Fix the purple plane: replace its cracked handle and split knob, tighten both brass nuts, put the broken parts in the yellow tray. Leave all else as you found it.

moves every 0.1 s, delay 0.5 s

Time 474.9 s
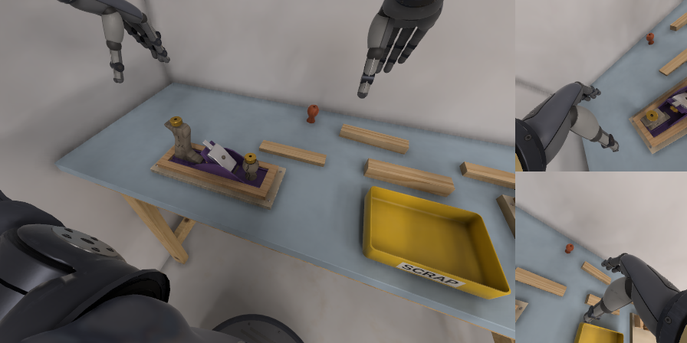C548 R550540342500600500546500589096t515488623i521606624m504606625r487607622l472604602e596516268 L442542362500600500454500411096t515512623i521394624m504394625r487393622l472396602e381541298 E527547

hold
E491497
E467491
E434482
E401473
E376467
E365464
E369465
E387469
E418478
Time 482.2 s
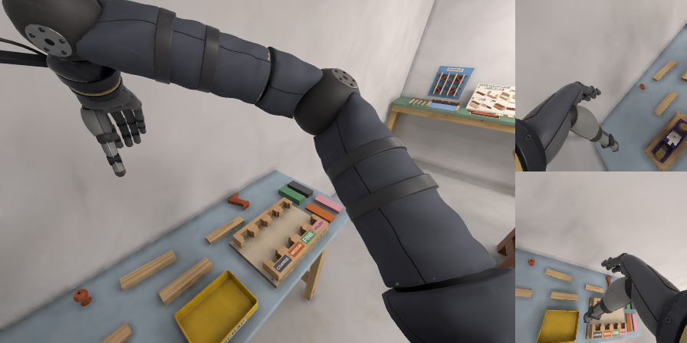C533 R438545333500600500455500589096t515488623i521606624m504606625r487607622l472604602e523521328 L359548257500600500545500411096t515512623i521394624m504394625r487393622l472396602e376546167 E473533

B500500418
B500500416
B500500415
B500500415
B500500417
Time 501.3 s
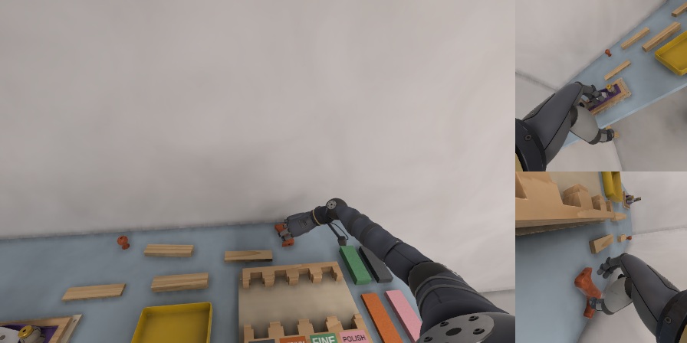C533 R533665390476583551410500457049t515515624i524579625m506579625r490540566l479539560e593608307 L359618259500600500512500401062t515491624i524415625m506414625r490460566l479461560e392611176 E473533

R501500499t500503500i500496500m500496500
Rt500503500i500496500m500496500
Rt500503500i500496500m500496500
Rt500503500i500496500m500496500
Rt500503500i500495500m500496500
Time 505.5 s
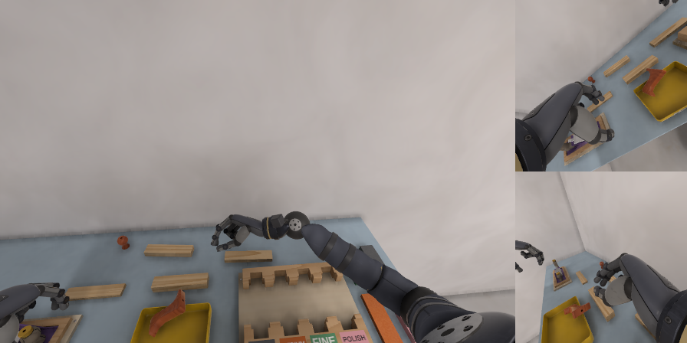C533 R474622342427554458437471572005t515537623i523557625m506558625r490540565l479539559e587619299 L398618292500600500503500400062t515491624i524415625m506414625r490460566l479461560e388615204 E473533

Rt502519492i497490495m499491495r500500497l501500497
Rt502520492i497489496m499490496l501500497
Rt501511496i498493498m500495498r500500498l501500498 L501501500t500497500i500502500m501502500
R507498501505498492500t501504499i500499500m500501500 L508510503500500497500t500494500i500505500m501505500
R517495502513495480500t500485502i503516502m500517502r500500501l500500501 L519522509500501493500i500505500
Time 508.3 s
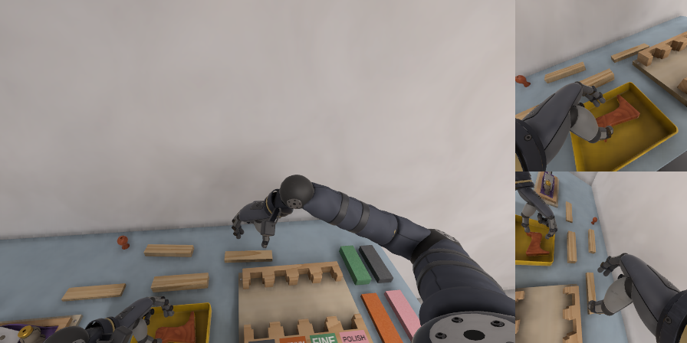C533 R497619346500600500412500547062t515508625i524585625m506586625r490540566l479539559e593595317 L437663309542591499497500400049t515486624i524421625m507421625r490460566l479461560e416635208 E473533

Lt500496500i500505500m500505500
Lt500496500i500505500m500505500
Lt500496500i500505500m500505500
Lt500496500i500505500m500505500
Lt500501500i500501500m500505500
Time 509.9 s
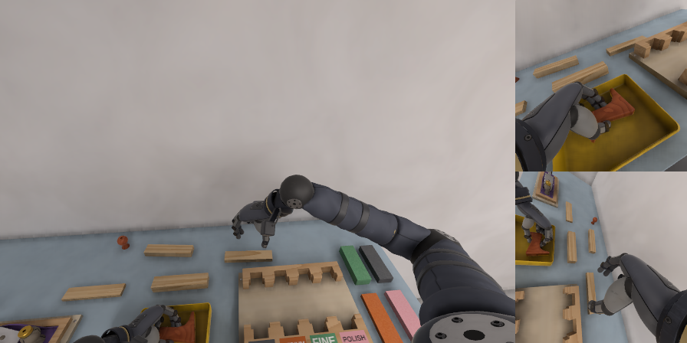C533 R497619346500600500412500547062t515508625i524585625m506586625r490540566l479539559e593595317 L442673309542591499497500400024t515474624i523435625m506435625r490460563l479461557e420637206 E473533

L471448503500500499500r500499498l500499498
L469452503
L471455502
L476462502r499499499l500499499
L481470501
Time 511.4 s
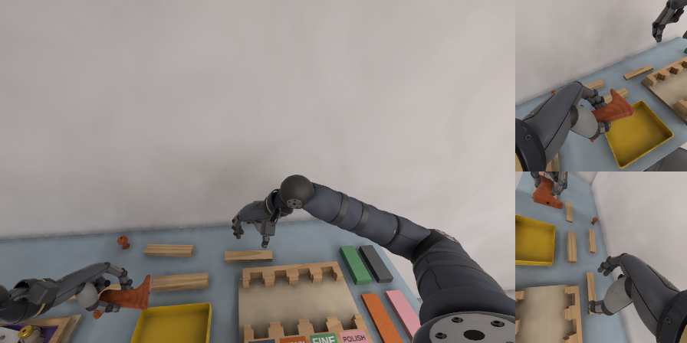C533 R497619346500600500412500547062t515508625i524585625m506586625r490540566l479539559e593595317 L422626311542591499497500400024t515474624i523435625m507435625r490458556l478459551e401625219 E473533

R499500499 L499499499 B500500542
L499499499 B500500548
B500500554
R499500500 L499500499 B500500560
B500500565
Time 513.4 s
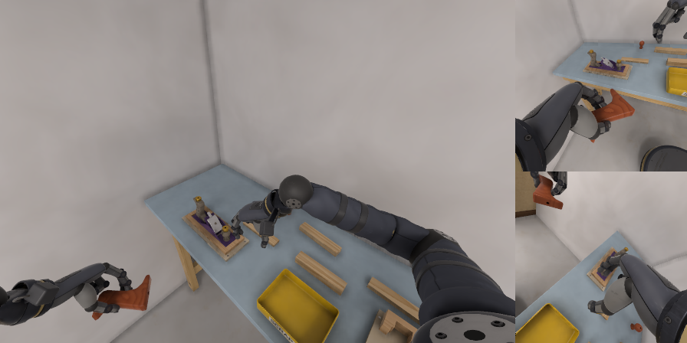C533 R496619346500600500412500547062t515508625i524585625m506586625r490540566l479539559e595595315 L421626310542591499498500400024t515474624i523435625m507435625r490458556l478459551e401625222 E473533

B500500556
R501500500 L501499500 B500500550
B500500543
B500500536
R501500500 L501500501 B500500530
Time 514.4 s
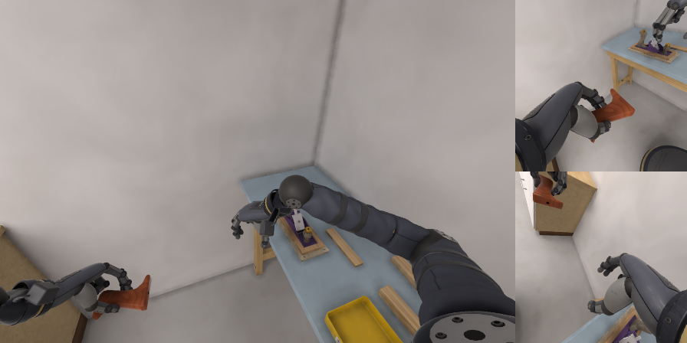C533 R496619346500600500412500547062t515508625i524585625m506586625r490540566l479539559e594595317 L422626310542591499498500400024t515474624i523435625m507435625r490458556l478459551e401625220 E473533

B521500499
B530500499
B539500499
B547500499
B554500500
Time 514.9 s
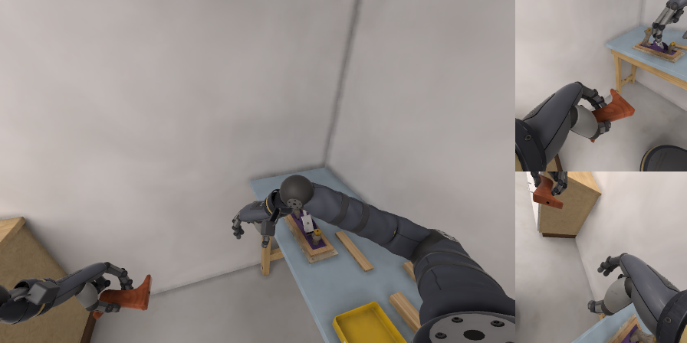C533 R497619346499600500412499547062t515508625i524585625m506586625r490540566l479539559e593595318 L422626311542591499497500400024t515474624i523435625m507435625r490458556l478459551e401625220 E473533

B559500500
B564500500
B567500499
B569500499
B569500499
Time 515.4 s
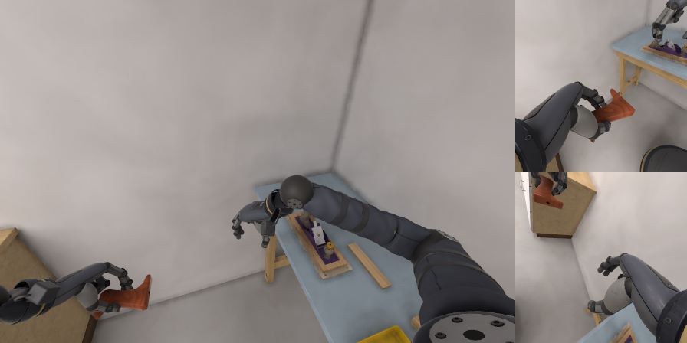C533 R497619346499600500412499547062t515508625i524585625m506586625r490540566l479539559e594595315 L422626311542591499497500400024t515474624i523435625m507435625r490458556l478459551e402625217 E473533

B569500500
B566500500
B563500500
B558500499
B552500500
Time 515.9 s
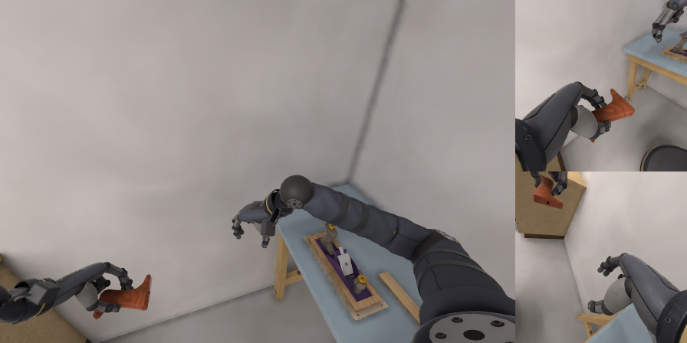C533 R497619346500600500412500547062t515508625i524585625m506586625r490540566l479539559e595595314 L422626310542591499497500400024t515474624i523435625m507435625r490458556l478459551e403625216 E473533

B545500500
B537500500
B528500499
B519500500
B510500500
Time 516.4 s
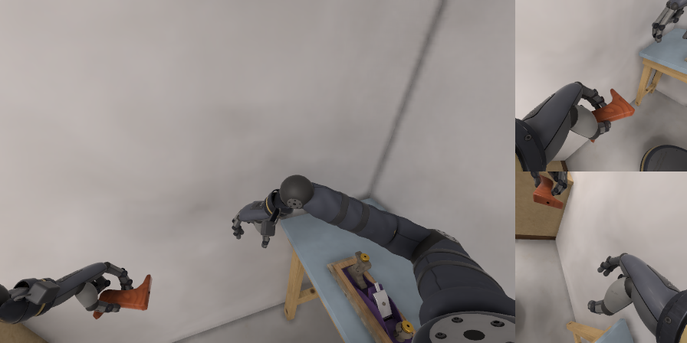C533 R497619346500600500412500547062t515508625i524585625m506586625r490540566l479539559e594595314 L422626310543590499497500400024t515474624i523435625m507435625r490458556l478459551e403625216 E473533

B503500498
B500500492
B499500484
B500500476
L501500502 B500500469
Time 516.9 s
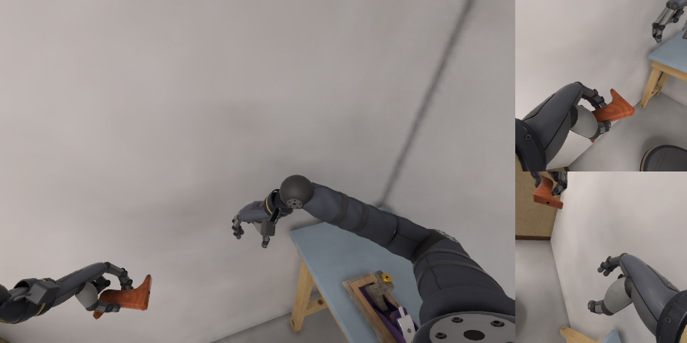C533 R497619346500600500412500547062t515508625i524585625m506586625r490540566l479539559e593595316 L422627310543590499497500400024t515474624i523435625m507435625r490458556l478459551e402625218 E473533

R501500501 B500500462
B500500454
Lt504478493i499511496r500499499 B500500448
L501499500 B500500442
R501500500 B500500437
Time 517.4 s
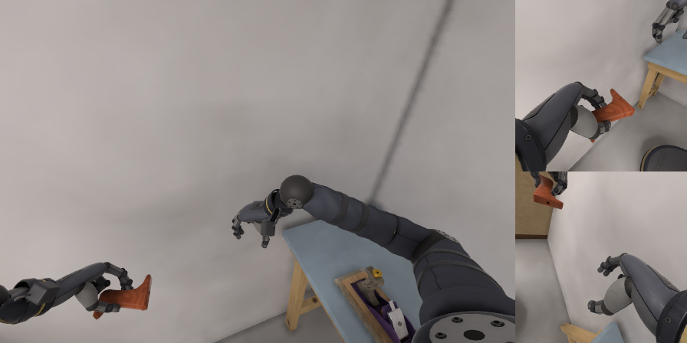C533 R497619346500600500412500547062t515508625i524585625m506586625r490540566l479539559e592595319 L422626311543591499497500400024t515474624i523435625m507435625r490458556l478459551e401625218 E473533

B500500432
R501500500 B500500428
B500500424
B500500421
L501500500 B500500418
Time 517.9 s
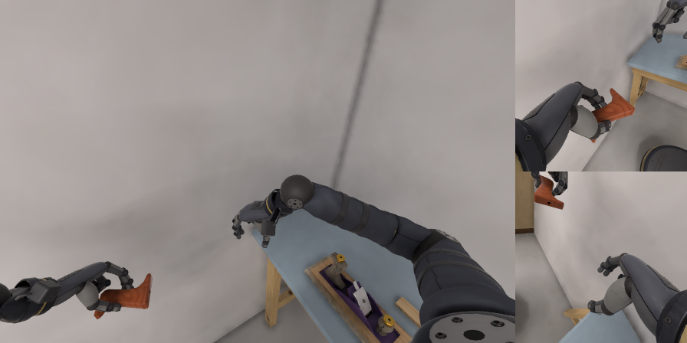C533 R497619346500600500412500547062t515508625i524585625m506586625r490540566l479539559e590595320 L422626311543591499497500400024t516474624i524435625m507435625r490457556l478458551e401625217 E473533

Lt501478494m498511496 B500500417
B500500416
B500500416
B500500417
B500500418
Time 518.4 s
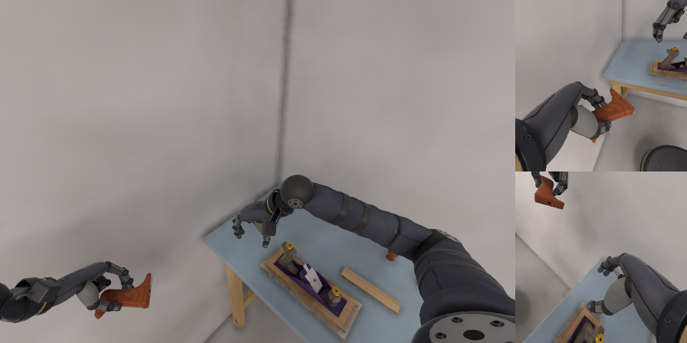C533 R497619346499600500412500547062t515508625i524585625m506586625r490540566l479539559e590595320 L422626311543591499497500400024t516474624i524435625m507435625r490457556l478458551e401625217 E473533

B500500420
B500500423
B500500427
B500500432
B500500437
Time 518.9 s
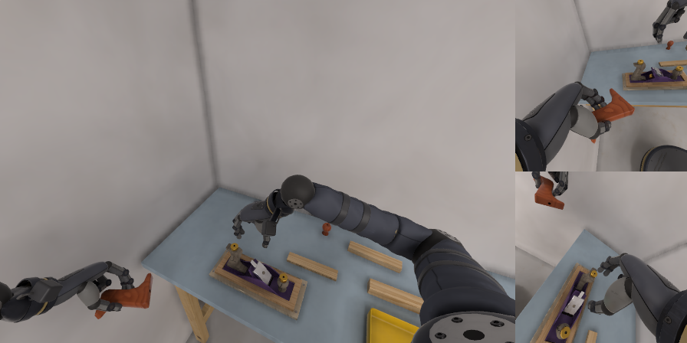C533 R497619346499600500412500547062t515508625i524585625m506586625r490540566l479539559e590595320 L422626311542591499497500400024t515474624i524435625m505436625r490457556l478458551e401625217 E473533

B500500442
L499499499 B500500447
B500500454
R499500500 B500500461
L499500499 B500500469
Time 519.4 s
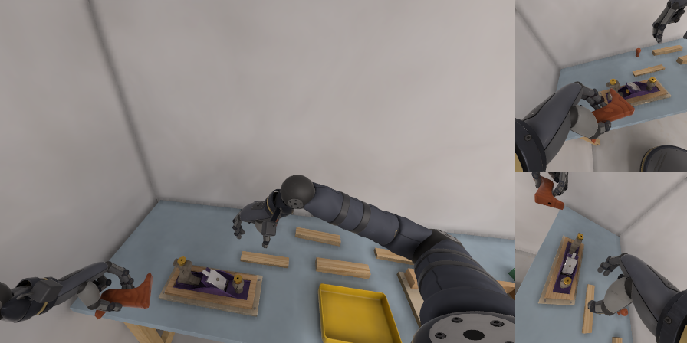C533 R497619346499600500412500547062t515508625i524585625m506586625r490540566l479539559e591595319 L422626311542591499497500400024t515474624i524435625m505436625r490457556l478458551e401625217 E473533

B500500476
Lt501477493i499511497m500510496 B500500483
R498500499 L499500499 B500500491
hold
hold
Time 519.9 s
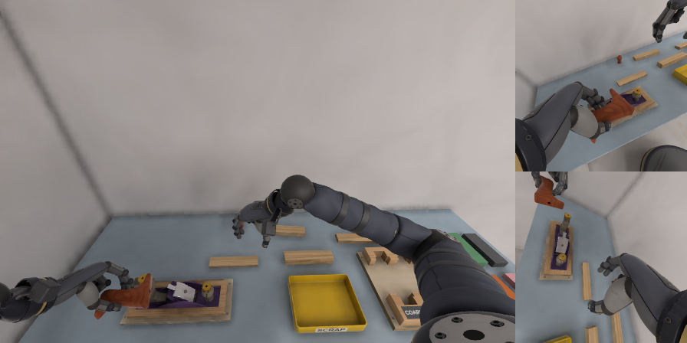C533 R497619346499600500412500547062t515508625i524585625m506586625r490540566l479539559e592595318 L422626311542591499497500400024t515474624i524435625m505436625r490457556l478458551e401625219 E473533

R500499500
hold
hold
hold
E507508
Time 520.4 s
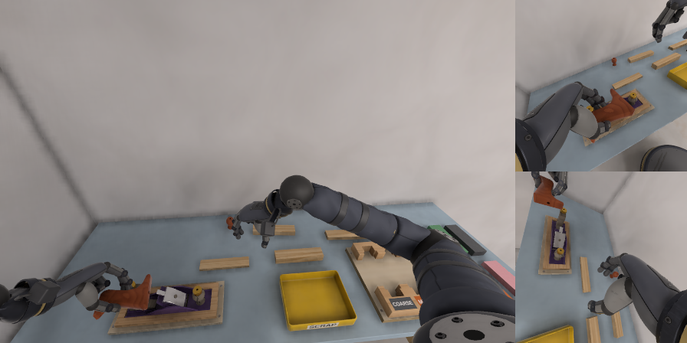C533 R496619346499600500412500547062t515508625i524585625m506586625r490540566l479539559e593595317 L422626311542591499497500400024t515474624i524435625m505435625r490457556l478458551e401625219 E473533

E526531
E549560
E564579
E562576
E542552
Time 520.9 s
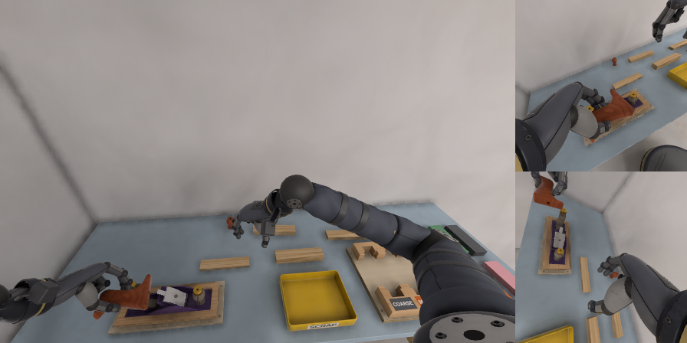C533 R497619346500600500412500547062t515508625i524585625m506586625r490540566l479539559e593595317 L422626311542591499497500400024t515474624i524435625m505435625r490457556l478458551e401625220 E473533

hold
hold
hold
hold
hold
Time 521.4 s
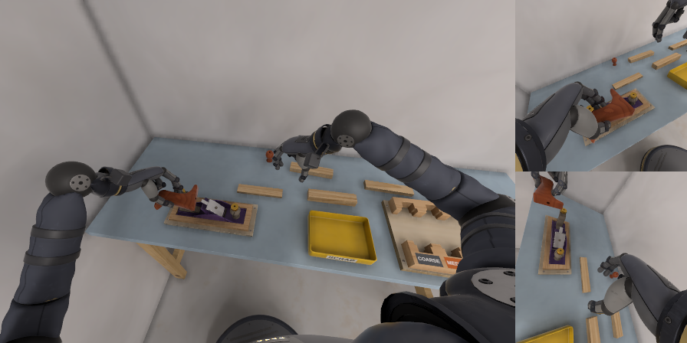C551 R527612346500600500427500568062t515508625i524585625m506586625r490540566l479539559e613588294 L446620331541591488471500404024t515474624i524435625m505435625r490457556l478458551e402618249 E488551

hold
L489501510502508510500
L479502519504517520500
L474502524506521524500
L474503524508521524500
L474503523510521524500
L473503522511521523500
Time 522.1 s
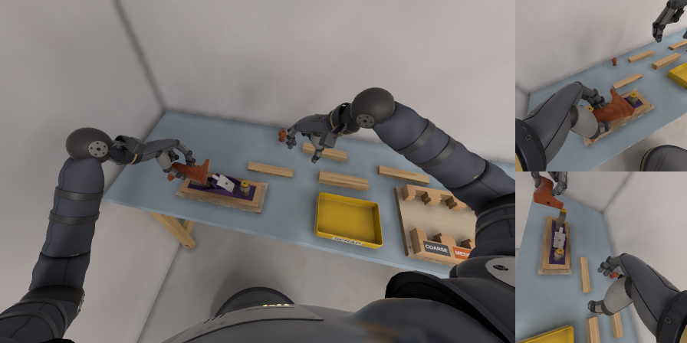C555 R533611345500600500430500572062t515508625i524585625m506586625r490540566l479539559e616587289 L451618335540591486467500406024t515474624i524435625m505435625r490457556l478458551e403617254 E491555

L473503521513522522500
L472505521515522521500
L473509520517522520500
L474514518518521519500
L479523513520521517500
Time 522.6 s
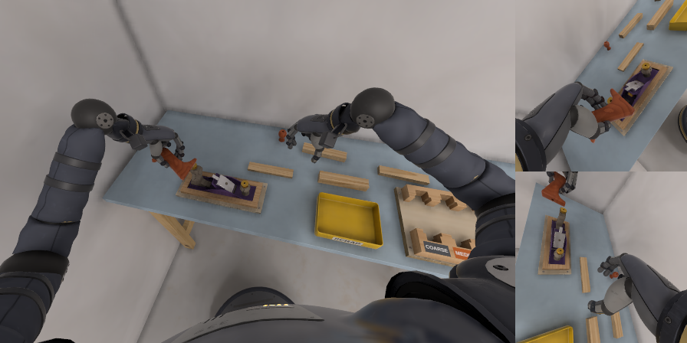C555 R533611345500600500430500572062t515508625i524585625m506586625r490540566l479539559e616587289 L436621346495600492437490423024t515474624i524435625m505435625r490457556l478458551e397605267 E491555

L485532507521522515500
L492538501522522514500
L496541498523522513500
L499543496523522511500
L500542496522520508500
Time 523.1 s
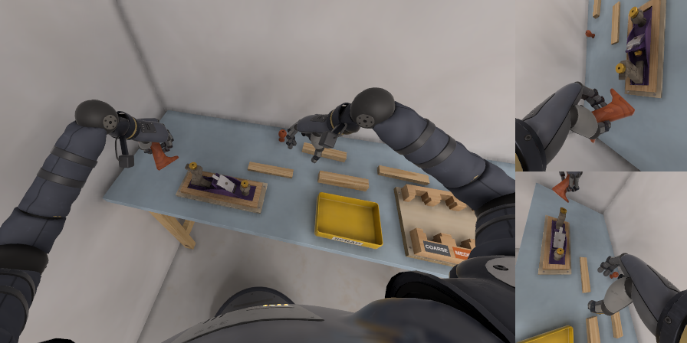C555 R533611345499600500430500572062t515508625i524585625m506586625r490540566l479539559e616587289 L420624359461588528417480448024t515474624i524435625m505435625r490457556l478458551e391600266 E491555

L499535497516513505500
L498526499508506503500
L500516500503503501500
L501507501
L500502500
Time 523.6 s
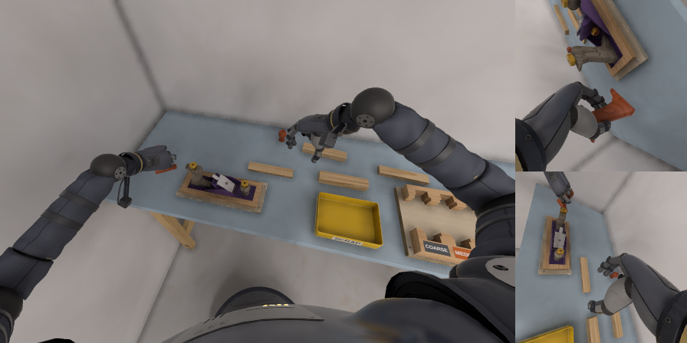C555 R533611345499600500430500572062t515508625i524585625m506586625r490540566l479539559e616587289 L416644363463556574407473475024t515474624i524435625m505435625r490457556l478458551e386605248 E491555

hold
hold
hold
Lt501483495i499508498m500508497
Lt500494499i500503499m500503499
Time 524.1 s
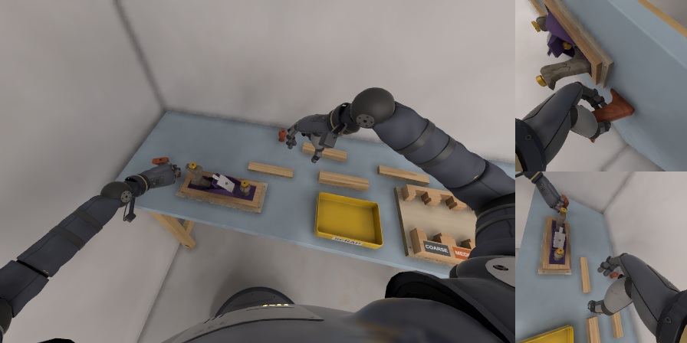C555 R533611345500600500430500572062t515508625i524585625m506586625r490540566l479539559e616587289 L415656362472542586406471483024t515474624i524435625m505435625r490457556l478458551e385605246 E491555

Lt500501500i500499500m500499500
Lt500502500i500498500m500498500
Lt500502500i500497500m500497500
hold
Lt500503500i500496500m500495500r500500501
Li500496500m500495500r500501502l501502503
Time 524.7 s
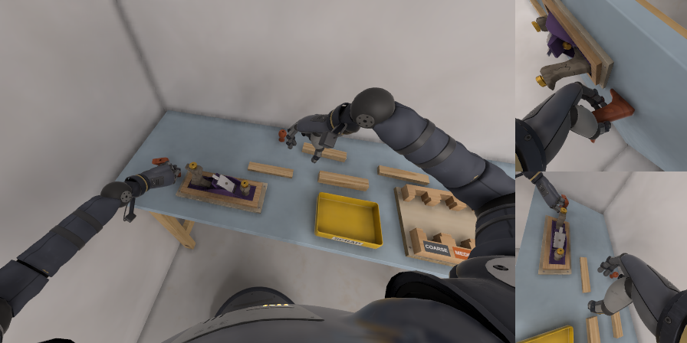C555 R533611345500600500430500572062t515508625i524585625m506586625r490540566l479539559e616587289 L416656362472542586406471483025t514476625i524435625m506435625r490457556l478458551e384604246 E491555

Lt500502500r500502506l501502505
Lt501500500i500498500m501498500r500501504l500501504
R497501500500502500500t500504500i500496500m500496500 L501499497t501501500i500498500m501498500l500501502
R483510499500509500500t500511500i500489500m500488500 L506492483i500498500r500502503l500500502
R468520498500518500500t500506500i499497500m500497500 L510482469498500499500r500502504e496504470
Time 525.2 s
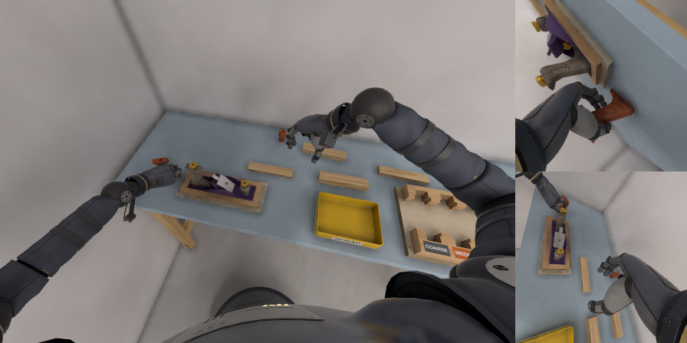C555 R533611345500600500430500572062t515508625i524585625m506586625r490540566l479539559e616587289 L416656362472542586406471483033t514479625i524430625m506430625r490457556l478459551e384604246 E491555

R456526496500525500500t500501500i500498500m500498500 L509470470487499495500e490493483
R449529496500528499500t500503500i500496500m500496500 L507460481475498491500r500500502l501500502
R447531497500529499500i500495500m500495500 L510456494469498489500
R448532499500530500500m500495500 L517458504466498488500r500499501
R453530498501528500500t501506499i499497499m500497499 L528464508466499488500r500499501l500500501
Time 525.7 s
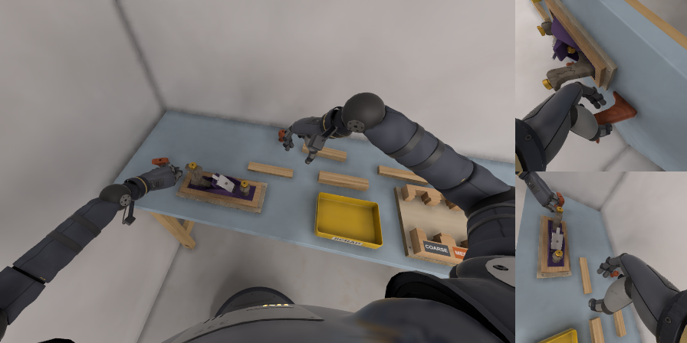C555 R528614345499600500437500578049t515514625i524579625m506579625r490540566l479539559e613589290 L417653357472543586406471483039t515480625i524427625m506426625r490460562l478461556e384605243 E491555

R459527497501524499500t501514497i499492498m500493498r500500497l500501498 L537471508466499488500
R470524497501517499500t500503500i500498500m500499500r500500501l501500500 L542477508467498488500
R481520498500510500500t499496501i501502501m500502501r500500501l500500501 L541482509469498488500
R492512499500505500500 L535491507476499491500
L527499505484500494500
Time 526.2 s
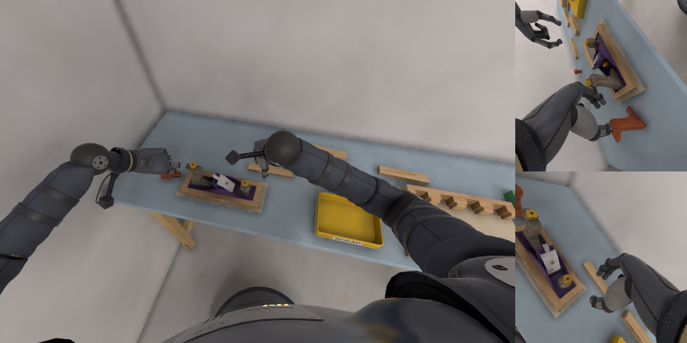C555 R502630344499600499485501599041t515518625i524575625m506574625r490540566l479539559e583608298 L425634350480582554402482492039t515481625i524426625m507426625r490460565l479461559e381598249 E491555

Ri500501500 L514501501492500497500
hold
L499500499
hold
hold
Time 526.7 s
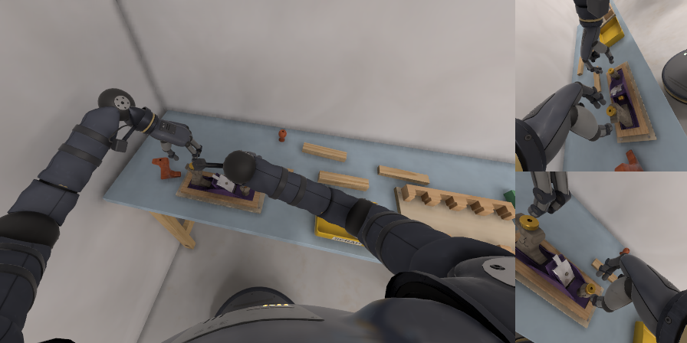C555 R490640343500600500508500600038t515520625i524574625m506574625r490540566l479539560e562615297 L445626352498600504400498495039t515481625i524426625m507426625r490460566l479461559e396593278 E491555

hold
hold
hold
R500511500 L499511500
R500522500500500501500t501506500i500496500m500496500 L500522500500499500500t500495500i500504500m500504500
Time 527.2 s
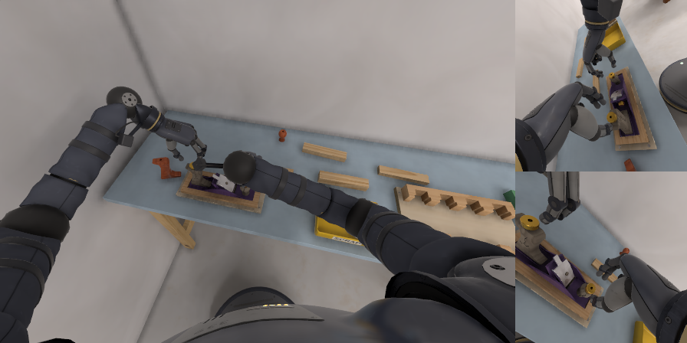C555 R490640343500600500508500600040t514519625i524574625m506574625r490540566l478539560e563615297 L448627353500600500400500495039t515481625i524426625m507426625r490460566l479461559e399593282 E491555

R501523500i500495500m500495500 L501523500m500505500
R501516500t500506500i500495500m500495500e504501497 L501515501t500495500i500505500m500505500
R500508500500499500500t500505500i500495500m500495500 L500508500500499500500t500495500i500505500m500505500
R500501500500497500500t500505500i500495500m500495500 L500503500500498500500t500496500i500505500m500505500
Rt500505500i500495500m500495500 L500500500500498500500t500496500i500505500m500505500
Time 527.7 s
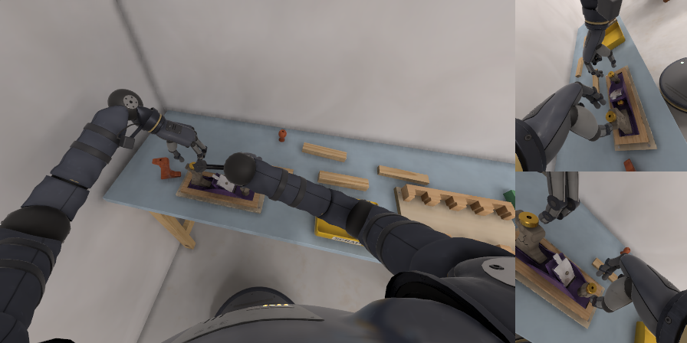C555 R490643343500600500508500600040t514519625i524574625m506574625r490540566l478539560e563616296 L447630353500600500400500495039t515481625i524426625m507426625r490460566l479461559e400593282 E491555

Rt500505500i500495500m500495500 Lt500495500i500505500m500505500
R500500500t500500499i500495500m500495500 Lt500498500i500505500m500505500
Rt500503499i500499500m500499500 Lt499500500i500505500m500506500
R500500500500497500500t501508498i499498499m500498499r500500499l501500499 L500500500500496500500t500495499i499501500m500502499
R500500500500479500500t501514497i499496498m500497498r500500497l501500497 L500500500500479500500t501489497i499502499m500503498r500500498l500500499
